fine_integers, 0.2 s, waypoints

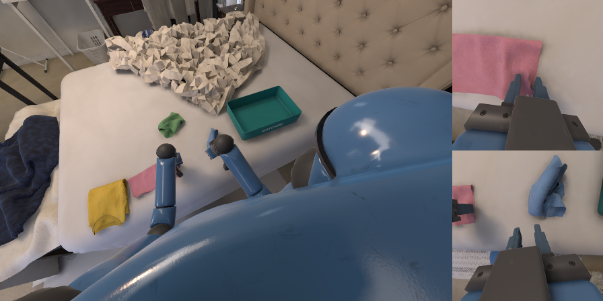R 437 -136 121, 40 7 -91, 17 -98 0, 29. L 502 79 31, 18 8 -98, -3 -100 -9, 29. Base. Camera 88 -29 809, 42 -22 -88, -45 -89 0
43745,-13603,12148,-30265,-2661,-6407,2898,50218,7889,3140,-30419,553,-2682,2899,0,0,0

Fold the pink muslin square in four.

43749,-13613,12144,-30262,-2660,-6408,2898,50073,7149,3243,-30177,529,-2721,3399,-2,3,-1
